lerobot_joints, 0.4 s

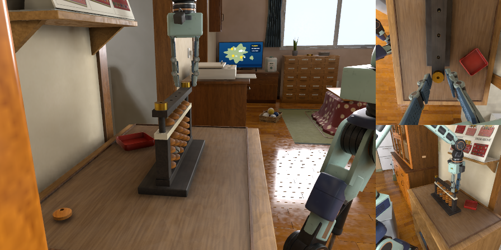R joints 47 36 -7 90 5 54 60, 364 -426 222, 1 0 -100, 90 -44 0, 37. Torso joints 371. Base. Camera 846 346 339, -51 -81 -27, -84 54 -2
{"j1.pos": 47.4, "j2.pos": 35.6, "j3.pos": -6.5, "j4.pos": 90.4, "j5.pos": 5.1, "j6.pos": 54.1, "j7.pos": 60.5, "grip.pos": 27, "t1.pos": 371.3, "forward.pos": 0.0, "left.pos": 0.0, "turn_left.pos": 0.0}

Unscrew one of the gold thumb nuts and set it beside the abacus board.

{"j1.pos": 37.7, "j2.pos": 36.7, "j3.pos": -20.2, "j4.pos": 90.9, "j5.pos": 14.8, "j6.pos": 54.7, "j7.pos": 108.1, "grip.pos": 27, "t1.pos": 371.4, "forward.pos": -0.1, "left.pos": -0.1, "turn_left.pos": 0.0}
